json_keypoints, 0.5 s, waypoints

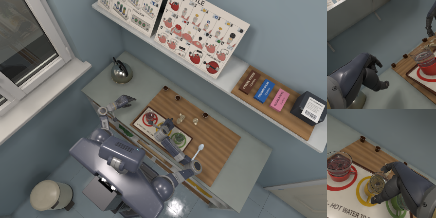R 467 36 928, 8 17 -98, 100 -1 8, 92, tips 15 -7 124, 23 100 126, 6 101 125, -10 40 66, -22 39 60. L 455 343 952, 66 -24 -71, -66 24 -71, 32, tips 15 -14 125, 15 -79 126, 6 -44 74, -10 -40 66, -22 -39 60. Base. Camera -5 -210 2347, 37 22 -91, 60 -80 5
{"right": {"points": [456.9, 16.0, 1045.5, 410.6, 36.8, 923.1, 522.5, 35.8, 932.1], "thumb": [15.0, -7.0, 124.2], "index": [23.4, 99.8, 125.8], "middle": [6.2, 100.5, 125.3], "ring": [-10.2, 40.0, 66.1], "little": [-21.6, 39.2, 60.0]}, "left": {"points": [375.8, 371.5, 1036.8, 438.1, 348.9, 933.4, 472.9, 336.2, 970.3], "thumb": [15.2, -14.1, 124.7], "index": [15.1, -79.1, 125.7], "middle": [6.4, -43.9, 73.8], "ring": [-10.0, -40.2, 65.9], "little": [-21.6, -38.8, 59.6]}, "base": [0.0, 0.0, 0.000]}

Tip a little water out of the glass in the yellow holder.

{"right": {"points": [456.4, 15.7, 1032.8, 410.5, 36.9, 910.4, 522.4, 35.4, 919.6], "thumb": [15.2, -7.0, 124.2], "index": [23.4, 100.0, 125.7], "middle": [6.1, 100.7, 125.3], "ring": [-10.2, 40.0, 66.3], "little": [-21.3, 39.2, 60.2]}, "left": {"points": [375.8, 371.5, 1036.9, 438.2, 348.9, 933.6, 472.7, 336.3, 970.2], "index": [15.3, -79.7, 125.7], "middle": [6.5, -44.0, 73.5], "ring": [-10.0, -40.6, 65.4], "little": [-21.3, -38.8, 59.7]}, "base": [0.0, 0.2, 0.000]}
